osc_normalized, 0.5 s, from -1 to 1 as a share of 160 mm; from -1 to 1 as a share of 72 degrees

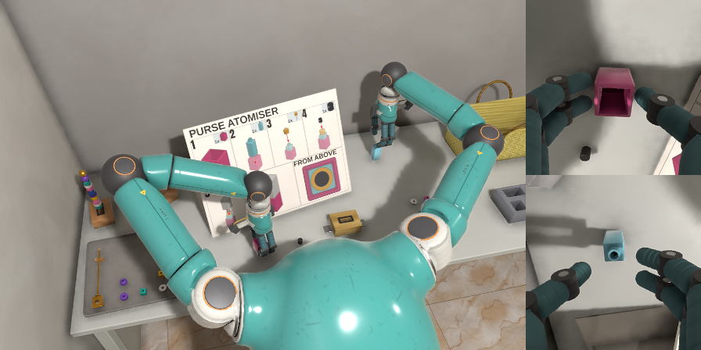R 564 -381 95, 1 0 -100, -100 4 -1, 40, tips 0 -29 145, 12 28 146, -12 28 146. L 330 81 38, 0 0 -100, 98 20 0, 38, tips 0 28 145, 12 -27 147, -12 -27 147. Base. Camera -322 236 1034, 66 -17 -73, -28 -96 -3

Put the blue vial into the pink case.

[-0.001, -0.010, -0.056, 0.000, 0.007, 0.008, 0.39, 0.000, 0.018, -0.003, 0.000, -0.009, -0.002, 0.000, -0.009, -0.002, 0.000, 0.000, 0.000, 0.000, 0.000, 0.000, 0.32, 0.000, 0.000, 0.000, 0.000, 0.000, 0.000, 0.000, 0.000, 0.000, 0.000, 0.000, 0.000]
